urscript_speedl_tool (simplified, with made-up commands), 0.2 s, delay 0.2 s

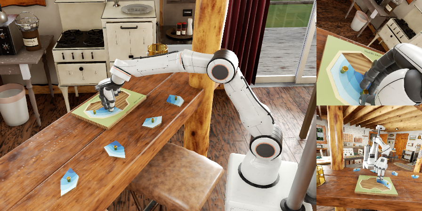R -240 846 1263, 1 100 3, -55 -3 84, 8, tips 22 52 176, 34 82 178, 9 81 178, -14 61 79, -31 60 72. Base. Camera 895, 0 55 83, 100 0 0

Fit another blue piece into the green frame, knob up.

speedl(in_tool([-0.110, -0.125, -0.155, -0.02, 0.02, 0.46]), a=5)
rq_move(217)
set_thumb([0.000, 0.000, 0.000])
set_index([0.000, 0.000, 0.000])
set_middle([0.000, -0.002, -0.005])
set_ring([0.000, -0.002, 0.026])
set_little([0.004, -0.010, 0.022])
set_base([0.000, 0.000, 0.00])
